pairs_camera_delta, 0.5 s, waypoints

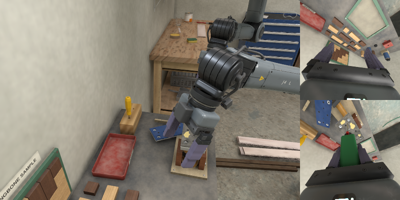R 210 -56 802, -23 94 26, 79 34 -51, 46. L 69 113 509, -35 84 41, 34 52 -79, 94. Base. Camera 1564, 0 -84 -55

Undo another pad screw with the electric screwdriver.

R: position x=+9 y=+1 z=-3 rotation rx=-0.2 ry=+0.1 rz=+0.0 grip=-10 | L: position x=+0 y=+0 z=+0 | base forward=+0 left=+0 turn_left=+0.0
